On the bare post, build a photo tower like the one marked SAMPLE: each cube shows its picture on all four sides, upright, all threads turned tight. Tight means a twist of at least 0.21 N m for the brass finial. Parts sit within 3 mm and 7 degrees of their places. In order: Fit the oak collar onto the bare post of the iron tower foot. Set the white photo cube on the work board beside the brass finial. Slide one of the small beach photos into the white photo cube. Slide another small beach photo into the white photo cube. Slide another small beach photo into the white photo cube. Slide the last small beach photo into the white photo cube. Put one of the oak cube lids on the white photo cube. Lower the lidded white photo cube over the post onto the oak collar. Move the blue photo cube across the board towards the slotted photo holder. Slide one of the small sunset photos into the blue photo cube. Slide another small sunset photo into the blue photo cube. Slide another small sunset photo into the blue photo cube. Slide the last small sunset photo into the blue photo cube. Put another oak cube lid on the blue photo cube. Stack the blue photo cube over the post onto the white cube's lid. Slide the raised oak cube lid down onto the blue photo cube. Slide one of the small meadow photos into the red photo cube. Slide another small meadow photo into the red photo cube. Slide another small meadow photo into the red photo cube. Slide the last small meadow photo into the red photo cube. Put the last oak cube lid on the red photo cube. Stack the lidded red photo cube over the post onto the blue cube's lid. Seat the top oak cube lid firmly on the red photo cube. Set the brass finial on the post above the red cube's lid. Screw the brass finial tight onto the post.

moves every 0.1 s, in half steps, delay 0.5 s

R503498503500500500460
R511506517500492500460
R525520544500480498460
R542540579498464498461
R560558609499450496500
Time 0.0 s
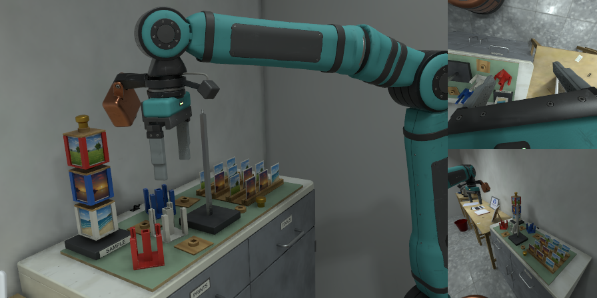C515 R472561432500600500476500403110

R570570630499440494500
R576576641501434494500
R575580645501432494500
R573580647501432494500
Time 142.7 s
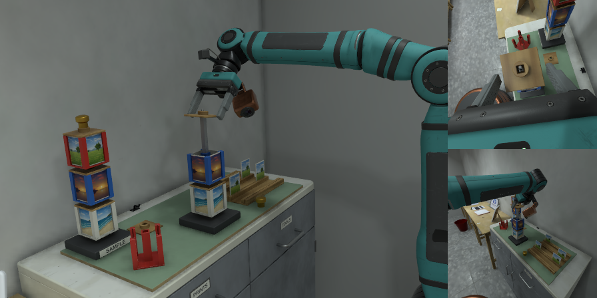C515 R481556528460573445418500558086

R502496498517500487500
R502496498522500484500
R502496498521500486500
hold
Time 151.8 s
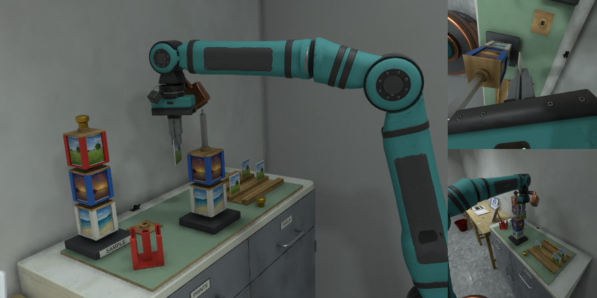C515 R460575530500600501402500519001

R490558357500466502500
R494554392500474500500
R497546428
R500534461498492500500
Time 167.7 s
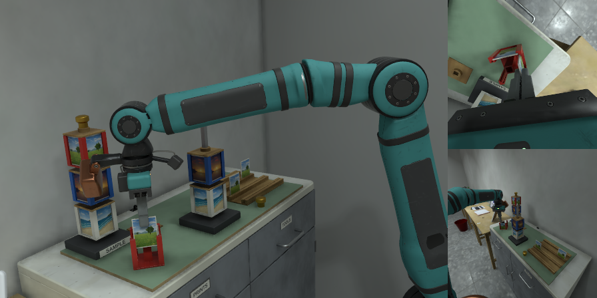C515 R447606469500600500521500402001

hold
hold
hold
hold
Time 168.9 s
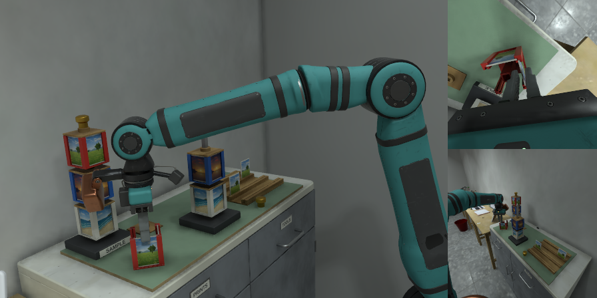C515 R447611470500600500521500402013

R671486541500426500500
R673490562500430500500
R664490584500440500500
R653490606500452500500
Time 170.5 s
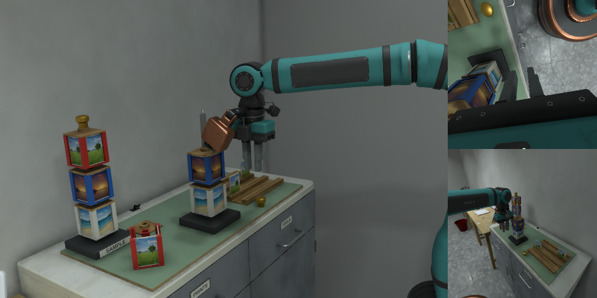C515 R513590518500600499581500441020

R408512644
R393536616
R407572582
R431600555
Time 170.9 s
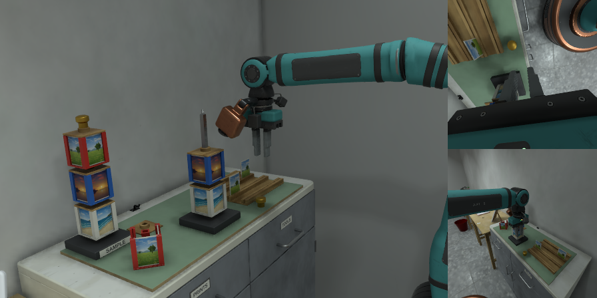C515 R519588545499600499581500441020

R459602530
R479588514
R491558504
hold
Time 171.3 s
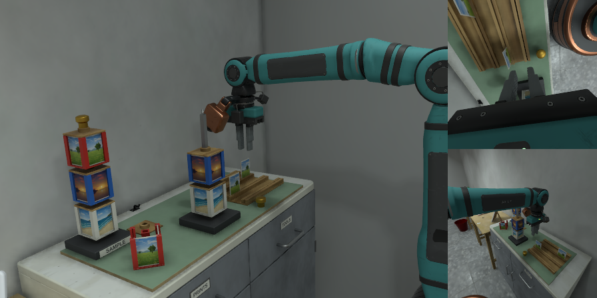C515 R507591566500600499581500441020

hold
hold
hold
hold
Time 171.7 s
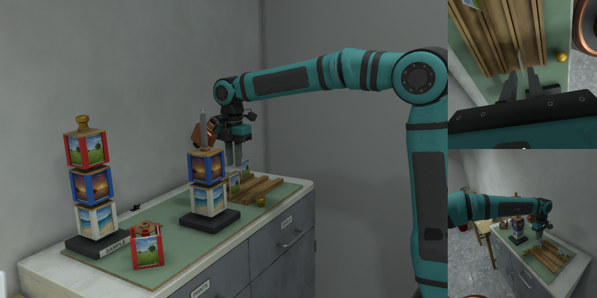C515 R499605572500600500581500441020

hold
hold
R501496496
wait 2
R501516496
R500534498500498500500
R500546498
R500546498
R500532498
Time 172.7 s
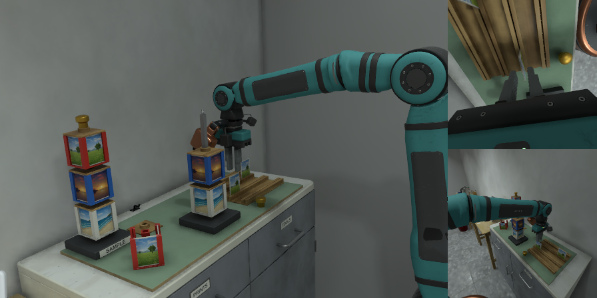C515 R499608572500600500581500441020

hold
hold
R500500498500500500480
hold
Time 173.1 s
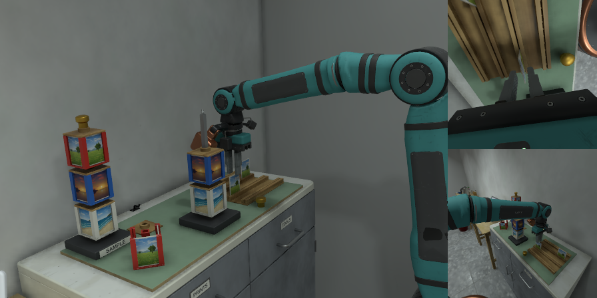C515 R499612572500600500581500441020

hold
hold
hold
hold
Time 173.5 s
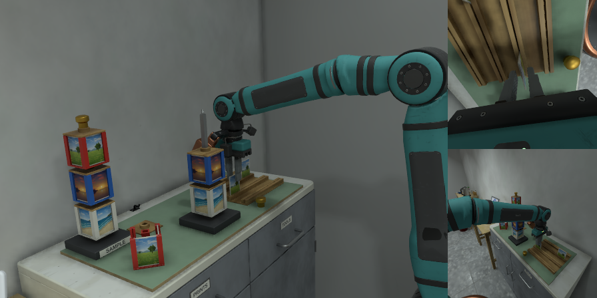C515 R499616572500600500581500442020

R502464498
R503428495
R512384484500506500500
R524364464500514500500
R546380430500530500500
R565410397500546500500
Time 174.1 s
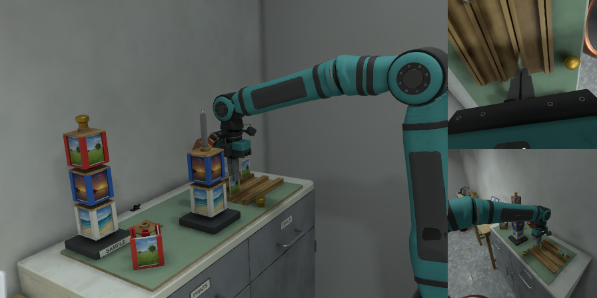C515 R499616572500600500581500442001

R583448369500560500500
R593474354500566500500
R598490347500570500500
R599496345500570500500
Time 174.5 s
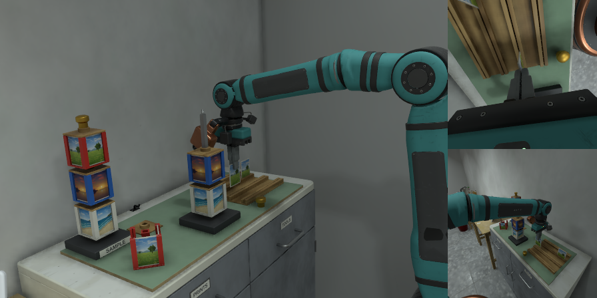C515 R500604570500600500580500440001

R597498343500572500500
R593500342500574500500
R576500336500580500500
R552502333498586500500
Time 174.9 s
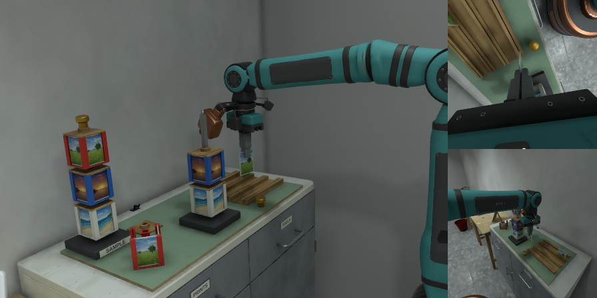C515 R510593554500600500561500421001

R508500338498592500500
R463500349498596502500
R413500371498592502500
R374500393498584502500
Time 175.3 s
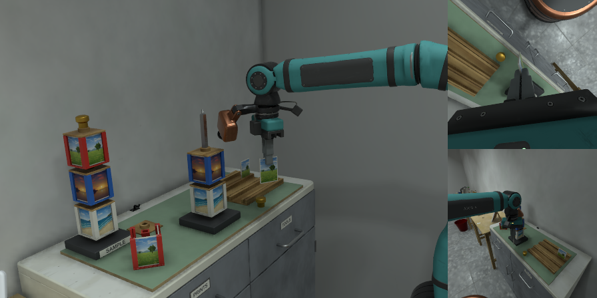C515 R525592530500600501529501404001

R344500417498574500500
R327500436498566500500
R321500447498560500500
R319500455500558502500
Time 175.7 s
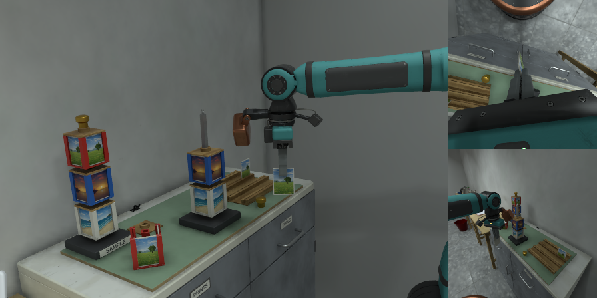C515 R529593506500600501483501401001

R319500455500556502500
R319500457500556502500
R319500457500556502500
R321500458500556500500
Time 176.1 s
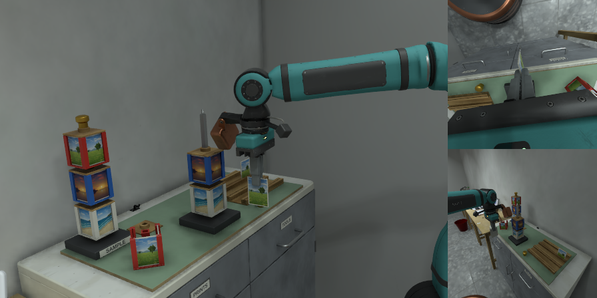C515 R510593492500600501445501417001

R324500460500554500500
R332500462500552500500
R352502466500546502500
R377504472500538502500
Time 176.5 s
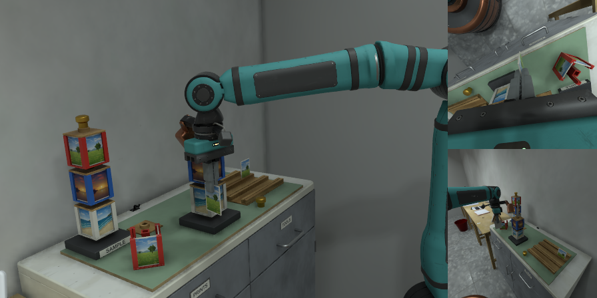C515 R482593485500600500423500437001

R416514480500526502500
R452522488498516502500
R478522495
hold
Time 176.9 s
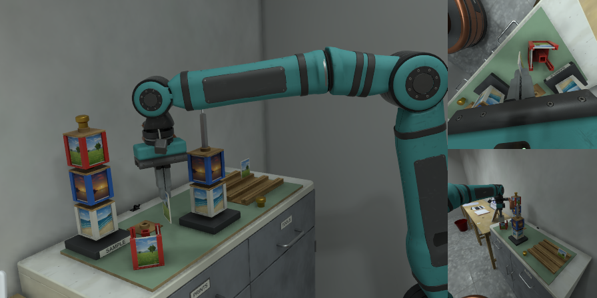C515 R456593479501600501408501461001

hold
hold
hold
hold
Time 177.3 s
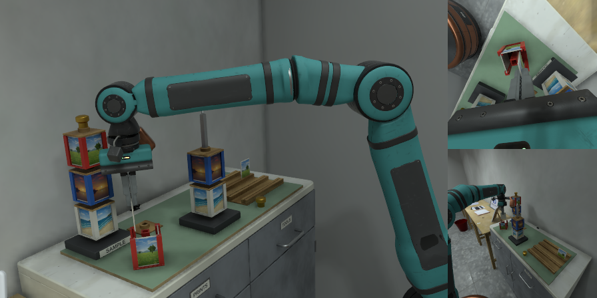C515 R439595475500600501403501477001

hold
R503496503
hold
hold
R503500505
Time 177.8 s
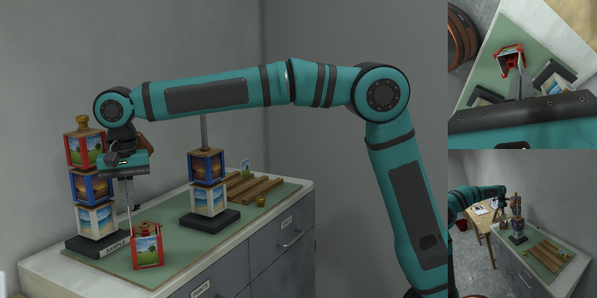C515 R438597475500600500402500479001

R503502505
R503510505
R503514503
R502514502
R502508500
hold
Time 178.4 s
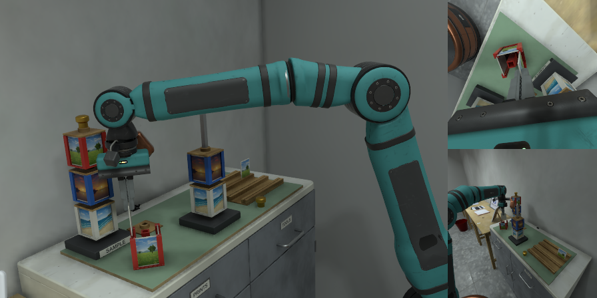C515 R438597475500600500402500479001

hold
hold
R502522500
R502546500
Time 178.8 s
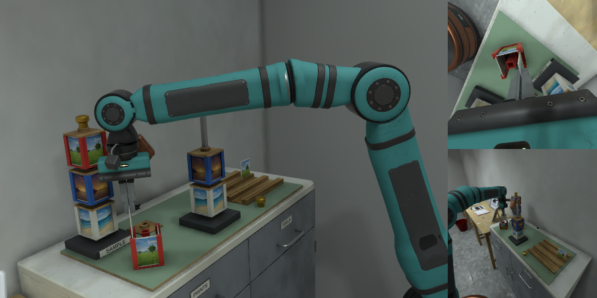C515 R438599475500600500402500479001

R502572502
R502582502
R503576503
R504562501
R502538500
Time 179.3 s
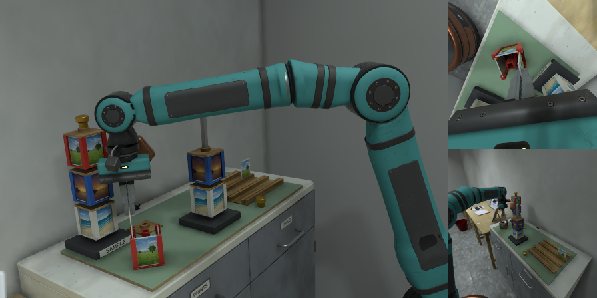C515 R439601475500600500402500479001

R502520500502500500512
hold
hold
R502498500500500500500
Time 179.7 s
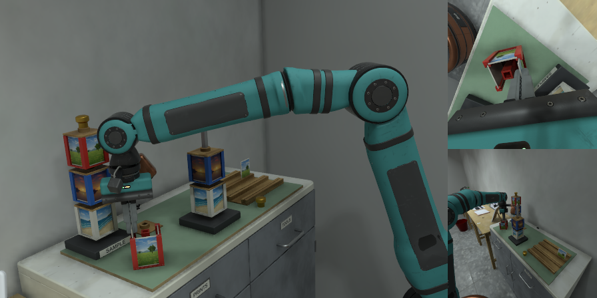C515 R438613476500600500402500479001

hold
hold
R502462500
R503422503
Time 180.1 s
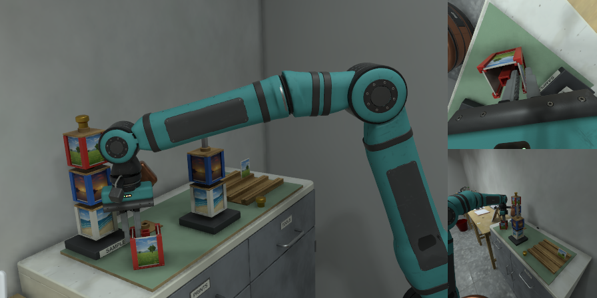C515 R438616475500600500402500479013

R505374505500498500500
R511342515500494500507
R520328533500484500500
R533330558500472500500
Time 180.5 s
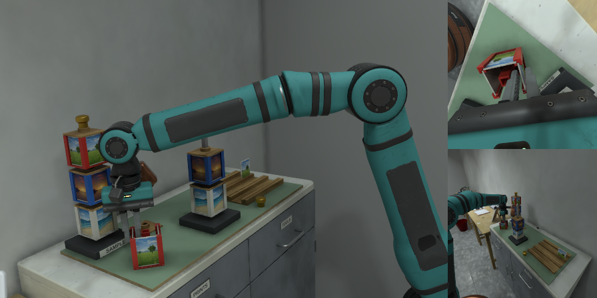C515 R438617475500600500402500479013

R551350589500458500500
R565374616500444500500
R577406639500434500500
R584430653500428500500
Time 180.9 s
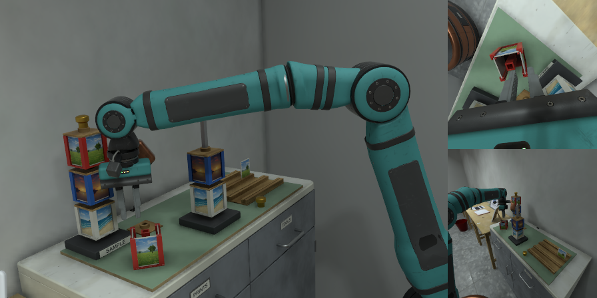C515 R439599476500600500403500477020

R586450660500424500500
R588462662500422500500
R590470662500420500500
R590476662500420500500
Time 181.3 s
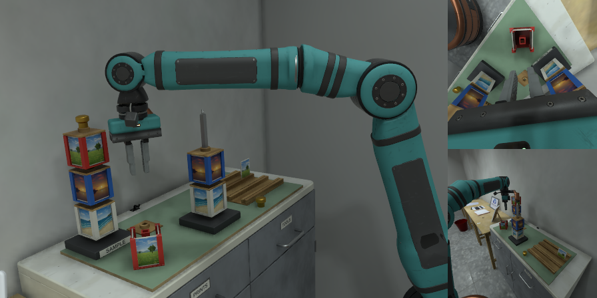C515 R445577489500600500410500457020

R592482663502420500500
R590488664502420500500
R590494664502420500500
R590498664502420500500
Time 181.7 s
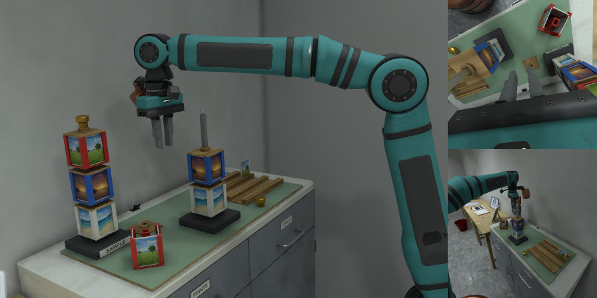C515 R458570513500600500433500426020

R591504665502420500500
R592508663502420498500
R590516662502420498500
R588520662502420498500
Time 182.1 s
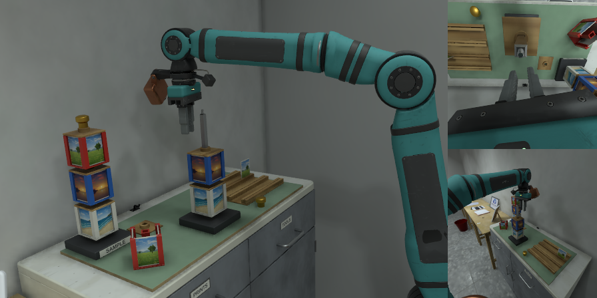C515 R471567537500600499469499405020

R588526662502420500500
R588532660502420500500
R585548655500422500500
R581568648500426498500
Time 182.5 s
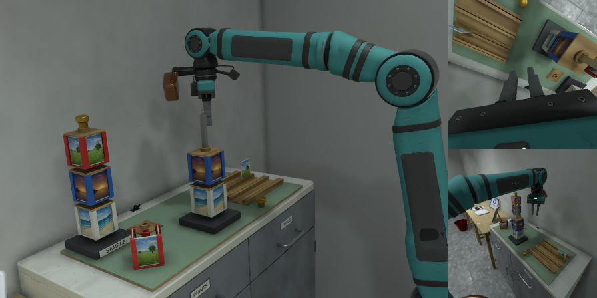C515 R484568562499600500510500400020

R572598630500436498500
R560624609502446498500
R546640579502460500500
R530644551502472500500
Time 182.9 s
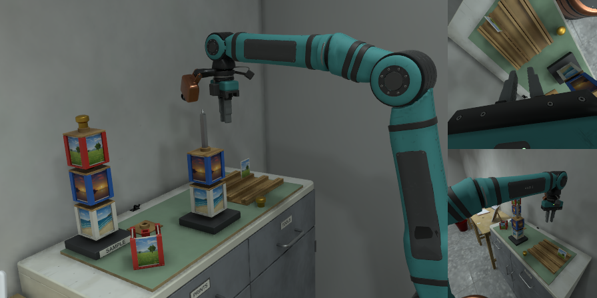C515 R496572587499600500549500413020

R519624527
R510596510
R505560503
hold
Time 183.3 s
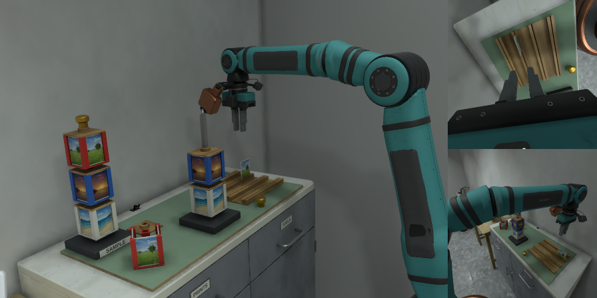C515 R507587607500600499575500434020

hold
hold
hold
hold
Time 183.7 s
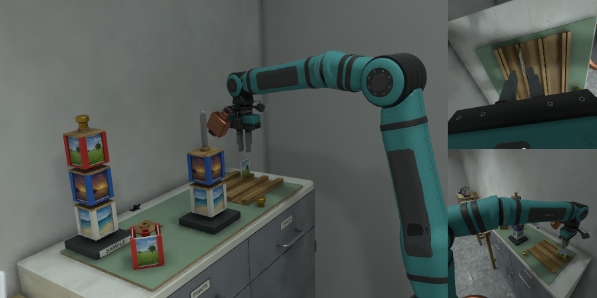C515 R510605612500600500581500441020

hold
hold
R499496496
R499496494
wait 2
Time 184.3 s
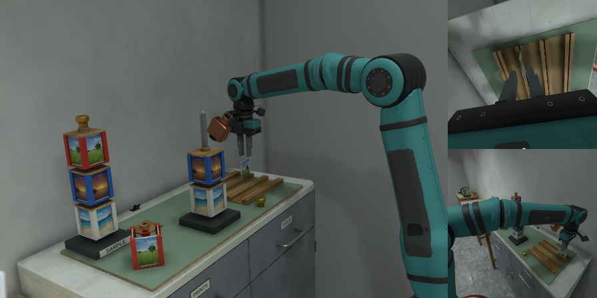C515 R510608612500600500581500441020

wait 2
R501516496
R499534496
R499546496
R499544496
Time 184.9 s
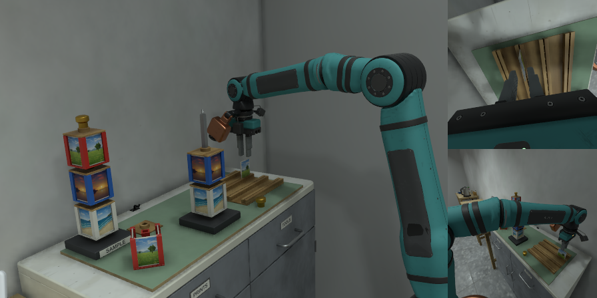C515 R509608611500600500581500441020

R501530496
hold
R500504498
R500500498500500500480
hold
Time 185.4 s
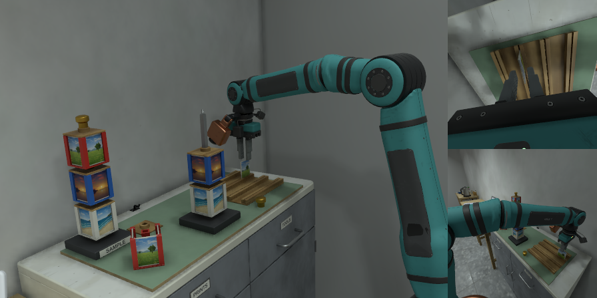C515 R509612611500600500581500441020

hold
hold
hold
hold
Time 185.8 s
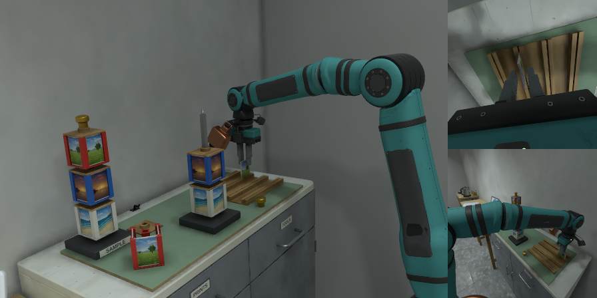C515 R509616611500600500581500441020

R500460498
R501426494
R507398477500512500500
R512398452500528500500
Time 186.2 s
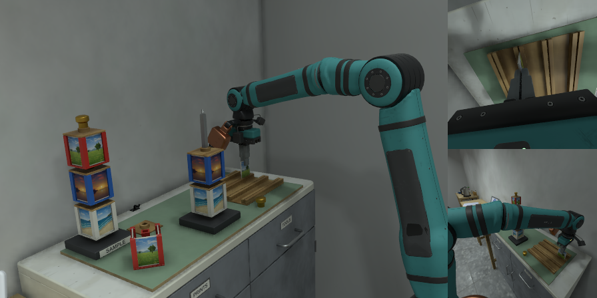C515 R509616611500600500581500441001

R519422410500556500500
R528450371500578500500
R534474342500596500500
R539484328500606500500
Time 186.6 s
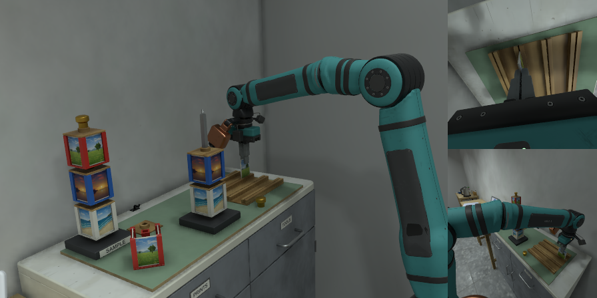C515 R509613611500600500581500441001

R538490322500610500500
R538492322500610500500
R539492320500610500500
R536490322500612500500
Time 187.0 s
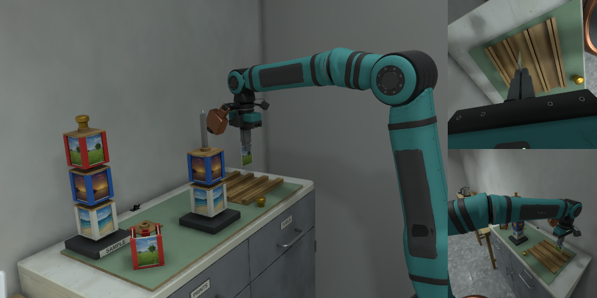C515 R511600601500600500566500425001

R530490322500614500500
R519490324500616502500
R500492330500620502500
R482492337498620502500
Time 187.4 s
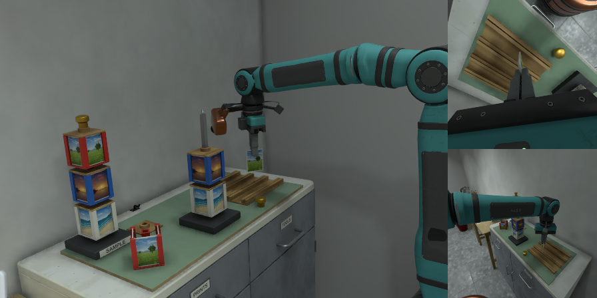C515 R517598576500600500517500401001

R457492350498620500500
R436492361498618500500
R410492374498618500500
R387492386498620502500
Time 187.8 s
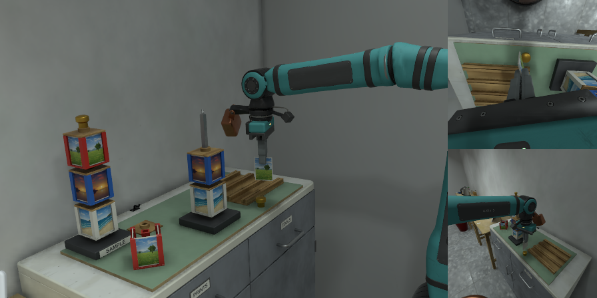C515 R521597549500600501460501408001

R366492398498618502500
R352490409498616502500
R340492415498614500500
R335492420498612500500
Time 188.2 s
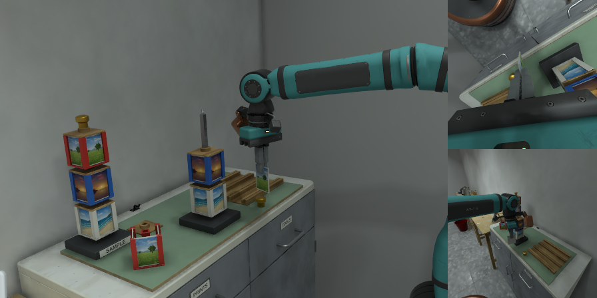C515 R517596526500600501414500449001

R332492423500610500500
R332492425500610502500
R332492425500608502500
R335494428498606502500
